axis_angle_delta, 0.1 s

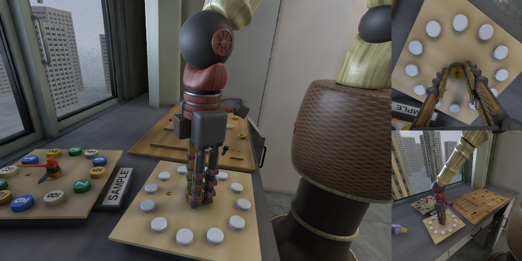R 410 528 65, 0 -1 -100, -74 67 0, 36. Base. Camera 300 835 334, 34 -86 -39, -92 -38 5

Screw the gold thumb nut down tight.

position: 0.0 0.0 0.0; rotation: 0.69 -0.70 -0.20 0.4; gripper: 0.0
base: 0.0 0.0 0.0
